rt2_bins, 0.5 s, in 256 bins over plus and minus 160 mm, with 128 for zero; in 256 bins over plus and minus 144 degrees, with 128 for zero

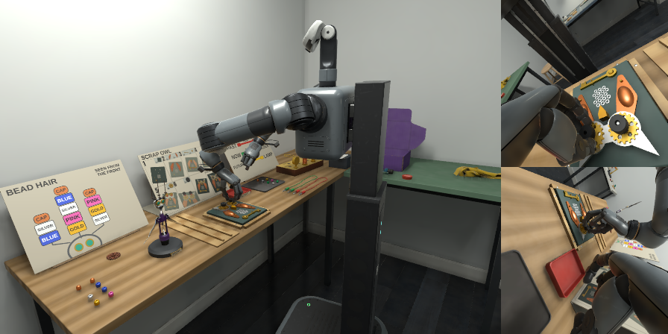R 520 -204 919, 44 1 -90, -8 100 -3, 29, tips 17 15 108, 27 77 109, 6 44 74, -13 40 67. L 455 72 856, 1 -1 -100, 99 15 1, 18, tips 17 -31 123, 25 -65 124, 6 -64 124, -14 -43 56. Base. Camera -272 1169 1378, 47 -84 -28, -88 -48 -4

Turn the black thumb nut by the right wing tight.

0 128 128 128 128 128 128 179 128 128 128 128 128 128 128 128 128 128 128 128 128 127 128 128 128 79 247 128 132 130 129 125 129 128 126 129 128 128 128 128 128 128
